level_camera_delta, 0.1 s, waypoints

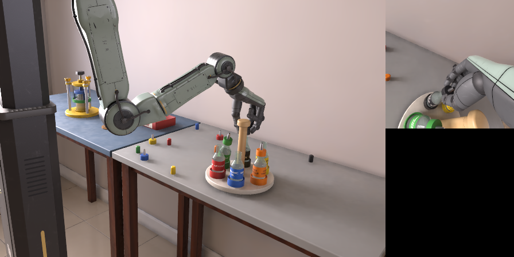R 197 403 1206, 2 100 2, 88 -3 47, 21, tips 20 36 148, 31 75 150, 8 76 150, -13 52 68. Base. Camera 561, 1 32 95, 100 -4 0

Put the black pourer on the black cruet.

R500513502500500500486t504534487i498485495m500484494r500500500 B500500500
